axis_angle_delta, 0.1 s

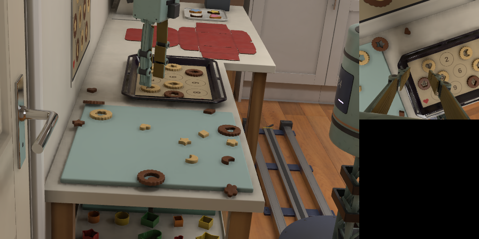R 693 58 868, 0 -4 -100, -44 -90 3, 67. Camera 685 1638 1399, -4 -92 -39, -100 2 7

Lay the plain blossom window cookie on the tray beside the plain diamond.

position: 3.0 4.9 -0.1; rotation: 0.09 -0.27 -0.96 4.6
